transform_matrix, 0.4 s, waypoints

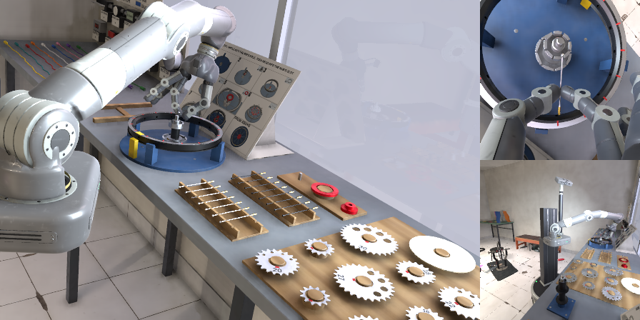R 366 562 98, -29 -30 -91, -91 37 17, 0, tips 0 -11 176, 30 106 171, 0 10 178, -30 105 171. Base. Camera 232 -864 552, 21 90 -38, 98 -16 15
matrix: -0.287 -0.914 -0.288 0.366 -0.879 0.370 -0.300 0.562 0.380 0.167 -0.910 0.098; gripper: 0.000; thumb: 0.000 -0.011 0.176; index: 0.030 0.106 0.171; middle: 0.000 0.010 0.178; ring: -0.030 0.105 0.171
base: 0.000 0.000 0.000

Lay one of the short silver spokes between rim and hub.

matrix: -0.289 -0.913 -0.287 0.368 -0.874 0.374 -0.311 0.563 0.392 0.161 -0.906 0.088; thumb: 0.000 -0.007 0.174; middle: 0.000 0.003 0.175
base: 0.000 0.000 0.001
